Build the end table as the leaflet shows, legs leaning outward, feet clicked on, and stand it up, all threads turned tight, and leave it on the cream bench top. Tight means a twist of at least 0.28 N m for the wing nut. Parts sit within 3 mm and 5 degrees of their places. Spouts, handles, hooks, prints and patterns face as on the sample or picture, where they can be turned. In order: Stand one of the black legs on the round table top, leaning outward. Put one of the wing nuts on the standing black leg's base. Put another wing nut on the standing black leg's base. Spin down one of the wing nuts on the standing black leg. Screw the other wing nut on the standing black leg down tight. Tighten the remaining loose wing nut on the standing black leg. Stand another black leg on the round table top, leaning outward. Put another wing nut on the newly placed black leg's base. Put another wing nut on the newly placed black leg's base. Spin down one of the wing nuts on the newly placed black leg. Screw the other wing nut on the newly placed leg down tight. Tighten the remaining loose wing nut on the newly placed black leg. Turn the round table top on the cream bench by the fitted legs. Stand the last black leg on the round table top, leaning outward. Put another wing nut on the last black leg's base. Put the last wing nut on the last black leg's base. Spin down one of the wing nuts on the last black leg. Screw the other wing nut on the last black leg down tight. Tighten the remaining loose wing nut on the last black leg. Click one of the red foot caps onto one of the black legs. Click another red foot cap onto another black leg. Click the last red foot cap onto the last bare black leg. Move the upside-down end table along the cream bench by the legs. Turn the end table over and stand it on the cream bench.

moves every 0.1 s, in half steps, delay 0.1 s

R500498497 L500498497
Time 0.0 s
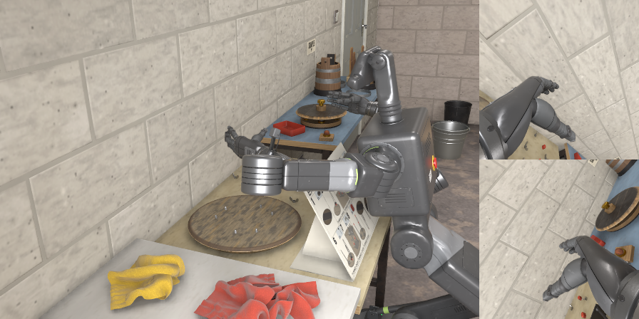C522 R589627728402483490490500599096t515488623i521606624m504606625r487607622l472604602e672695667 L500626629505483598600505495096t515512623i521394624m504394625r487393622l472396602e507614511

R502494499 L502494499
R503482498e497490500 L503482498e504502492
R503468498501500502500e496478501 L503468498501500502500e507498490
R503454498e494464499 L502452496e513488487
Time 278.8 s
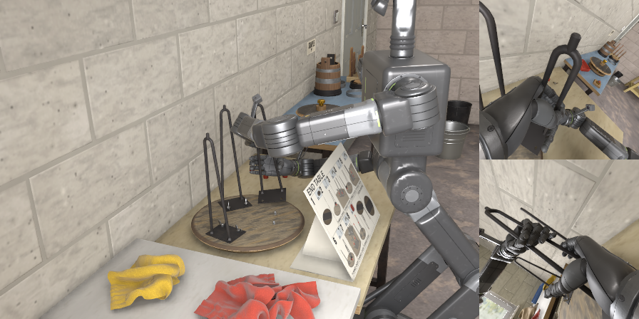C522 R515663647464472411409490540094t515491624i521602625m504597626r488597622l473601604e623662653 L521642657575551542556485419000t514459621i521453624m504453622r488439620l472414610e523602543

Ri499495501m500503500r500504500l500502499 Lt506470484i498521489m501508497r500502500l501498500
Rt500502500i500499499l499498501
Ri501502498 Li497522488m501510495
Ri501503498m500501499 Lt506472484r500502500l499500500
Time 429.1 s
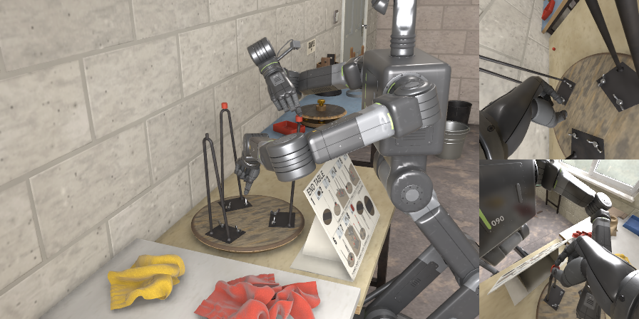C522 R539605606542591506509502400000t516535623i517554624m507545563r490542557l478542551e540604686 L498670611473596503493501400007t515469624i515438625m506457575r490460566l479461559e525604512

R499502498
R499504498
R500504500
R498504501
hold
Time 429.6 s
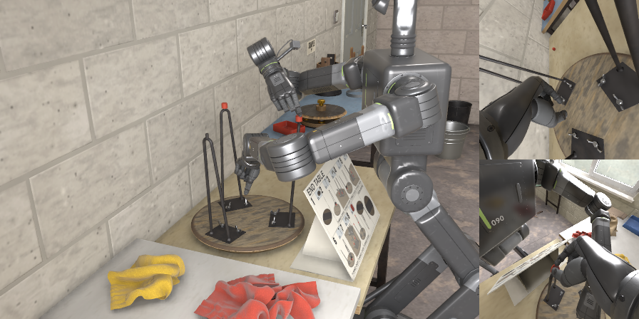C522 R539606606542591506509502400000t516535623i517554624m507545563r490542557l478542551e540604686 L498670611473596503493501400007t515469624i515438625m506457575r490460566l479461559e525604512

R500504500
R502504499
hold
hold
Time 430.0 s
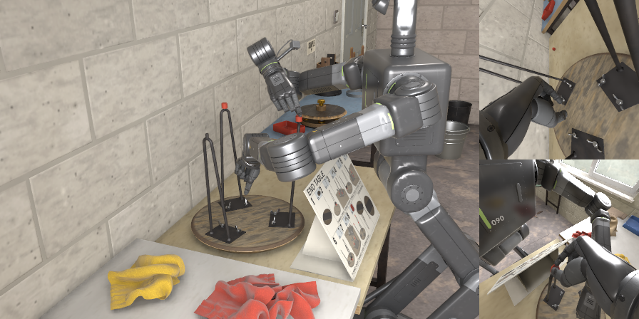C522 R539606606542591506509502400000t517535623i517554624m507545563r490542557l478542551e540604686 L498670611473596503493501400007t515469624i515438625m506457575r490460566l479461559e525604512

R501502502
R503500503
R502502501
hold
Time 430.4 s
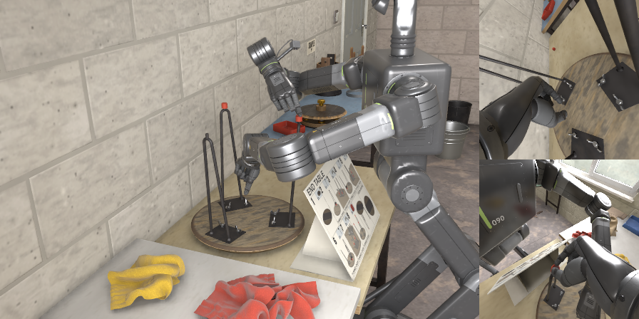C522 R539606606542591506509502400000t516535623i517555624m507545563r490542557l478542551e540604687 L498670611473596503493501400007t515469624i515438625m506457575r490460566l479461559e525604512

R502504501
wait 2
R503502503
R505502505
R506502507
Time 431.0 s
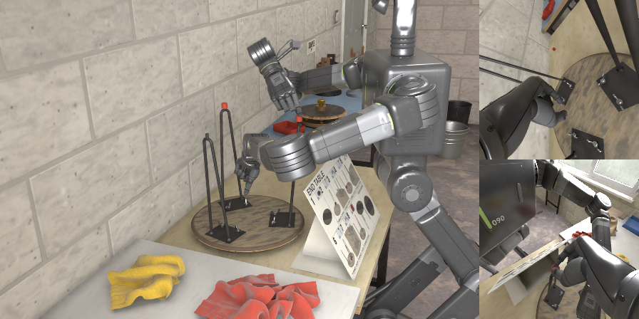C522 R539606606542591505509502400000t516535623i517555624m507545563r490542557l478542551e541604687 L498670611473596503493501400007t515469624i515438625m506457575r490460566l479461559e525604512

R506498507
R507500504
R504502501
R504504499
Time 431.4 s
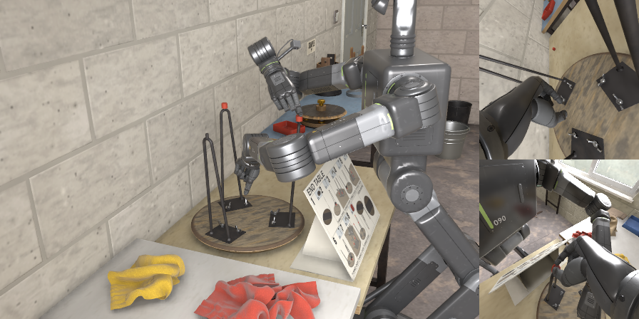C522 R540605607542591505509502400000t514536622i516556624m507545563r490542557l478542551e541604687 L498670611473596503493501400007t515469624i515438625m506457575r490460566l479461559e525604512

R504506499
hold
hold
R504504501
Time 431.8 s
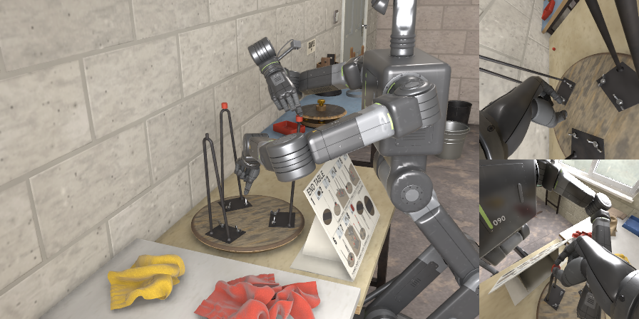C522 R540605607542591505509502400000t515536623i517556624m507545563r490542557l478542551e541604687 L498670611473596503493501400007t515469624i515438625m506457575r490460566l479461559e525604512

R508502500
R509502502
R511500501
R508498498
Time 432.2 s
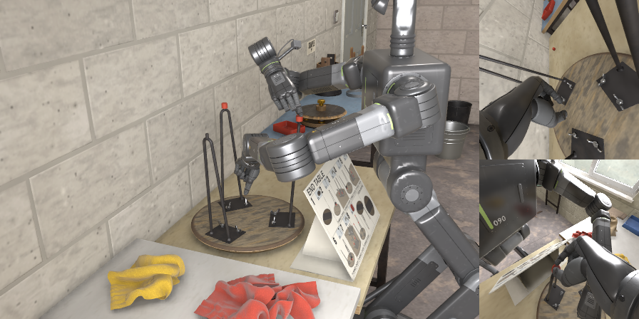C522 R540605607541591505509502400000t514536622i516556624m507545563r490542557l478542551e541604687 L498670611473596503493501400007t515469624i515438625m506457575r490460566l479461559e525604512

R505500496
R503504497
hold
R504506499
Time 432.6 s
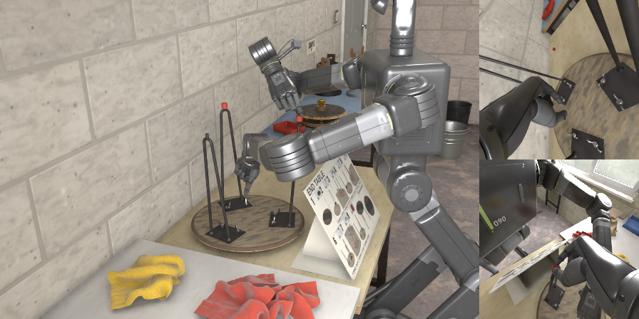C522 R540605607541591506509502400000t513536622i516556624m507545563r490542557l478542551e541604687 L498670611473596503493501400007t515469624i515438625m506457575r490460566l479461559e525604512

hold
R507504496
R509502495
R512500497
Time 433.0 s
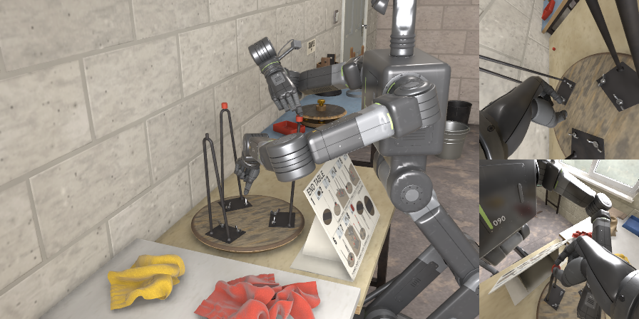C522 R540605606541591506509502400000t514536623i516555624m507545563r490542557l478542551e540604687 L498670611473596503493501400007t515469624i515438625m506457575r490460566l479461559e525604512

R511498495
R505498495
R503502495
R501504496i501494497r500501499
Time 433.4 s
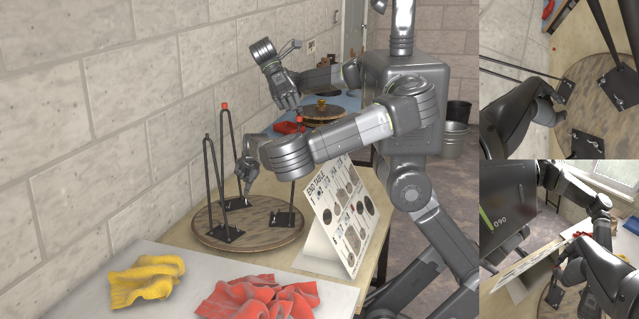C522 R540605607541591506509502400000t514537622i518546620m507545563r490542557l478542551e540604687 L498670611473596503493501400007t515469624i515438625m506457575r490460566l479461559e525604512

R501504496
R501498496
L501498498
Rt503514495
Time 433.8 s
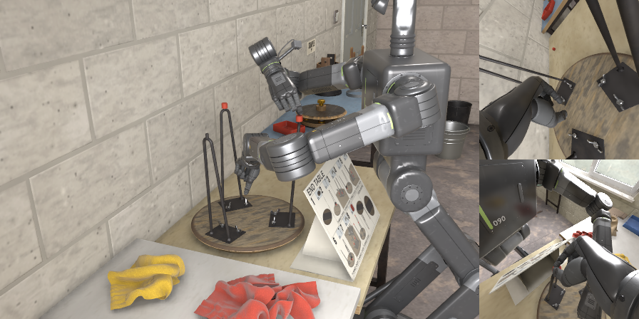C522 R540605607542591506509502400000t514537622i518547621m507545563r490543556l478542551e540604687 L498670611473596503493501400007t515469624i515438625m506457575r490460566l479461559e525604512

hold
hold
Rt502510496i500498499m500501498r499501499l500500499
Rt501502499i499506502m500501497r499501498l500501498
Rt500495502i498510505m500498512r500497511l501497509
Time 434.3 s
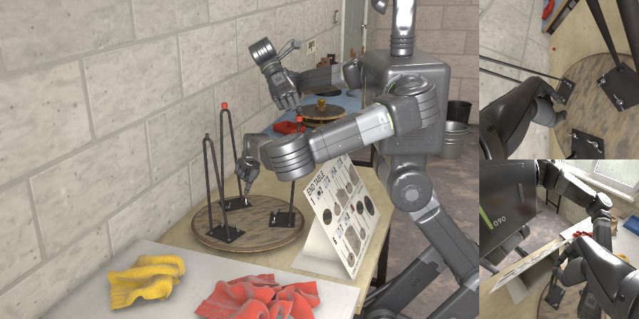C522 R540605607542591506509502400000t514536622i517550622m507545562r490543555l478543550e540604687 L498670611473596503493501400007t515469624i515438625m506457575r490460566l479461559e525604512

hold
Rt500494502i498512503m500499507r500498506l501498505
R502500499t501492501i498520502m499500502r500500502l500500502
R502494499t500489500m499501501
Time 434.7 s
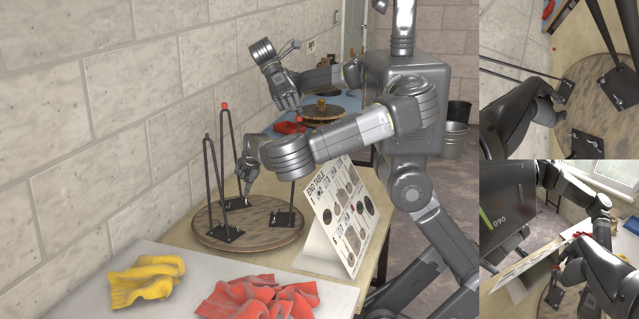C522 R540605606542591506509502400012t515528624i515567626m506543573r490540565l478539558e540604687 L498670611473596503493501400007t515469624i515438625m506457575r490460566l479461559e525604512

Rt500490500i499508500
Rt500496500
Ri500500499
Rt500501500
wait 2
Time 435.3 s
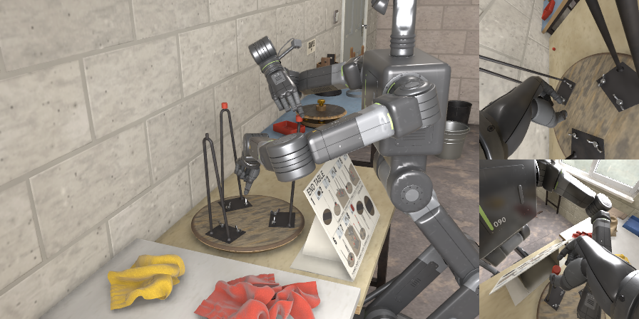C522 R540605606542591506509502400020t515522624i515571625m506544574r490540566l478539559e540603687 L498670611473596503493501400007t515469624i515438625m506457575r490460566l479461559e525604512

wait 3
R504498499500498506500
R502498501499498511500
R503500503497498518500
R503502503495496520500
R505502503495496520500
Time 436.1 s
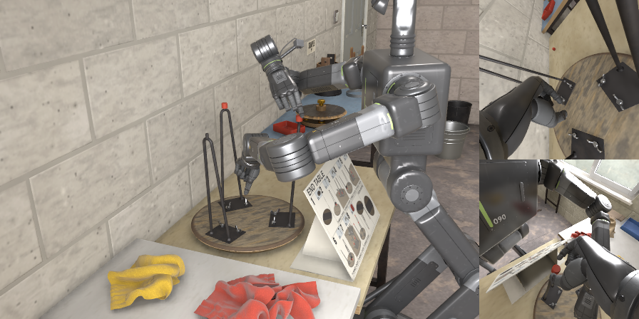C522 R540605607534594505510501401020t515522624i515571625m506544574r490540566l478539559e541603688 L498670611473596503493501400007t515469624i515438625m506457575r490460566l479461559e525604512

R502502501495496520500
R502504501496496516500
R502508499
R502508499
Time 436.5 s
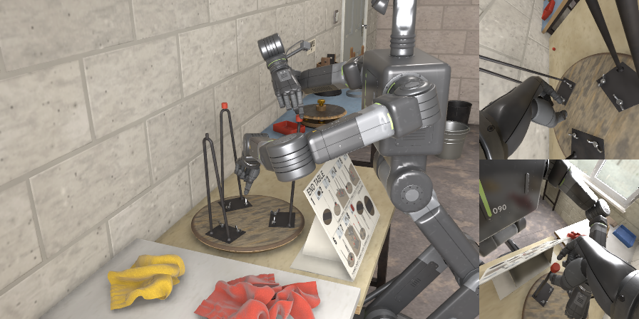C522 R540606607523597503513500401020t515522624i515571625m506544574r490540566l478539559e542604689 L498670611473596503493501400007t515469624i515438625m506457575r490460566l479461559e525604512

R502506499501500502500
hold
hold
hold
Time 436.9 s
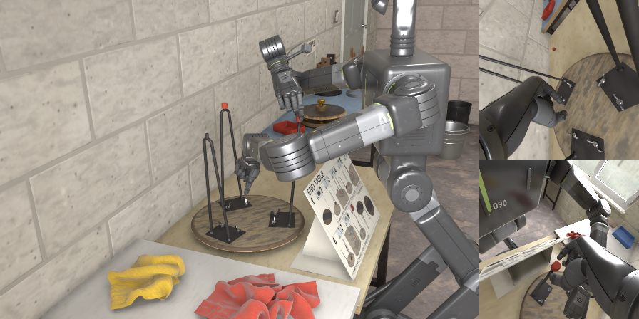C522 R540607607522598503513500401020t515522624i515571625m506544574r490540566l478539559e543604690 L498670611473596503493501400007t515469624i515438625m506457575r490460566l479461559e525604512

Rt500505500i500497500
hold
Rt500505500i500497500
Rt500504500i500497500
Rt500504500i500497500
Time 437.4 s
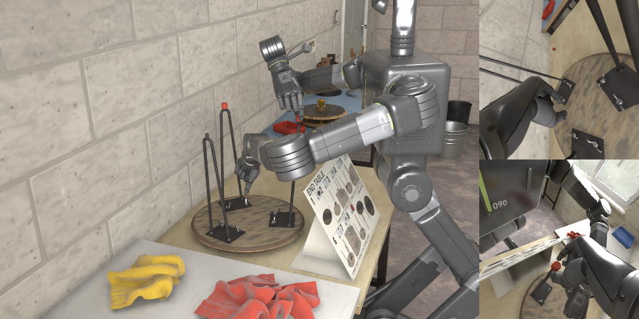C522 R540607607522598503513500401014t515528624i515568625m506544574r490540566l478539559e543604690 L498670611473596503493501400007t515469624i515438625m506457575r490460566l479461559e525604512

Rt500504500i500497500
Rt500504500i500496500
Rt500504500
Rt500501500i499500500
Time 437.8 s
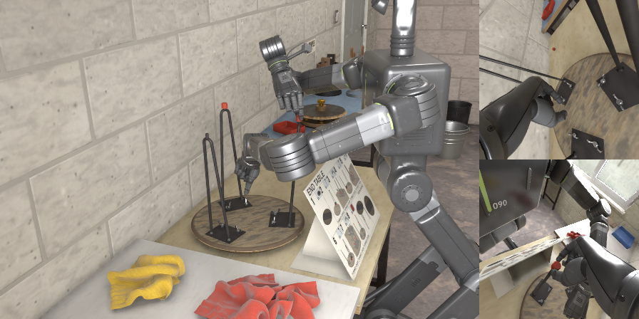C522 R540607607522598503513500401008t515532625i515565625m506544574r490540566l478539559e543604690 L498670611473596503493501400007t515469624i515438625m506457575r490460566l479461559e525604512

Rt501515494i502485495m500500499r500500499l501500499
Rt503530486i505470487m500500497r500500497l501500497
Rt505539479i507462479
Rt505537480m500500497r500500497l501500497
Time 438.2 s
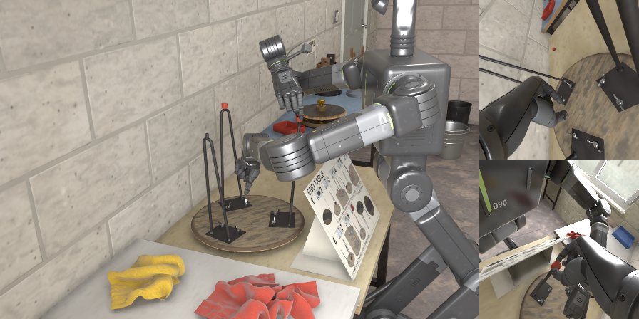C522 R540607608522598503513500401004t514535623i517564625m506544571r490540563l479539556e543604690 L498670611473596503493501400007t515469624i515438625m506457575r490460566l479461559e525604512

Rt506537480m500500497r500500497
Rm500500497l500500498
Rm500500497r500500497l500500498
hold
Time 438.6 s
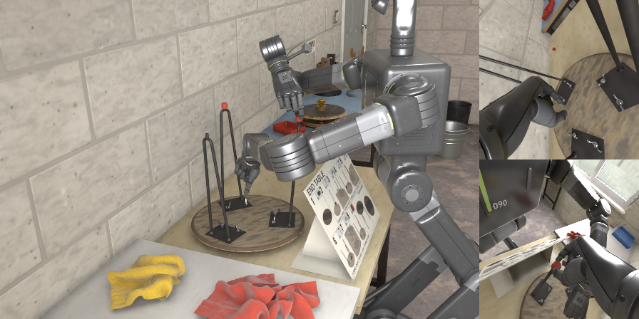C522 R540607608522598503513500401004t514535623i517564625m506544567r490540560l479539554e543604690 L498670611473596503493501400007t515469624i515438625m506457575r490460566l479461559e525604512

Rm500500497r500501497l500501498
hold
Rt507537480m500500497
R501500498m500501498r500501499l500501499
R501502498
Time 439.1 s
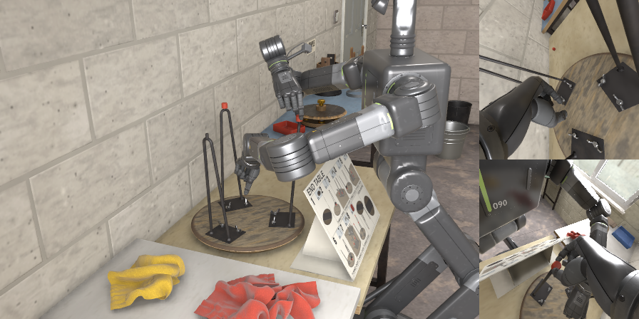C522 R540607608522598503513500401004t515535623i517564625m506544564r490541557l479540552e543604690 L498670611473596503493501400007t515469624i515438625m506457575r490460566l479461559e525604512

R503506497
R503510497i506462480r499501499l500501499
R503514497
R501520498
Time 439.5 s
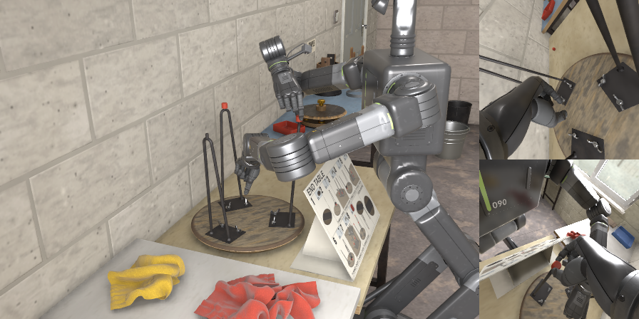C522 R540608607522598502513500401005t515535623i516564625m506545563r490542556l478542551e543605690 L498670611473596503493501400007t515469624i515438625m506457575r490460566l479461559e525604512

R501524498
R503526497
hold
hold
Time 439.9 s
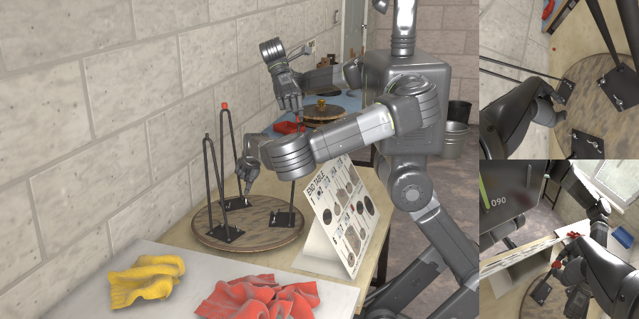C522 R540610607522598502513499401004t517535623i516563624m506545563r490542556l478542551e544606690 L498670611473596503493501400007t515469624i515438625m506457575r490460566l479461559e525604512

hold
hold
R505508496
R503504497
R505500496
